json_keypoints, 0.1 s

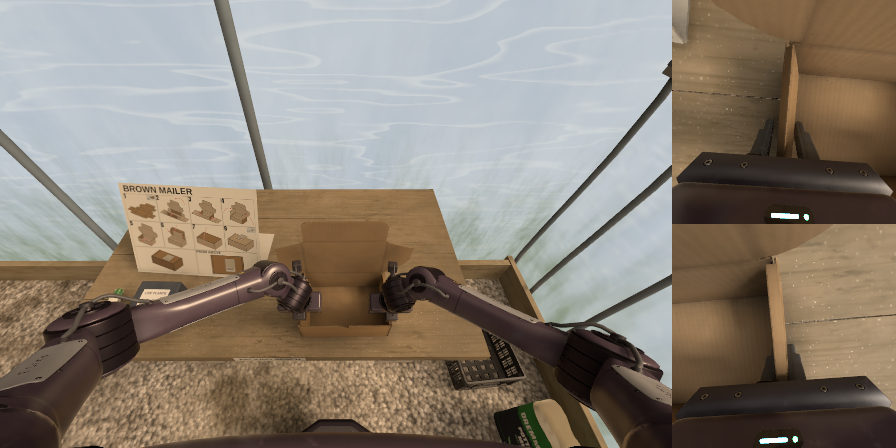R 473 -143 833, 25 1 -97, 1 -100 0, 9. L 472 94 843, 26 -1 -97, 0 -100 1, 29. Base. Head 0 49. Camera 131 -1 1624, 65 0 -76, 0 -100 0
{"right": {"points": [442.8, -144.0, 949.3, 472.6, -128.7, 833.2, 472.9, -158.1, 833.1]}, "left": {"points": [440.5, 94.5, 958.5, 471.9, 68.9, 842.8, 471.8, 118.3, 842.4]}, "base": [0.0, 0.0, 0.000], "head": [0.000, 0.861]}

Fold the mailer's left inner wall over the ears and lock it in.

{"right": {"points": [442.2, -145.8, 942.1, 473.4, -131.4, 826.2, 473.5, -159.4, 826.2]}, "left": {"points": [441.8, 96.7, 958.2, 473.1, 73.6, 842.4, 473.0, 120.1, 842.4]}}
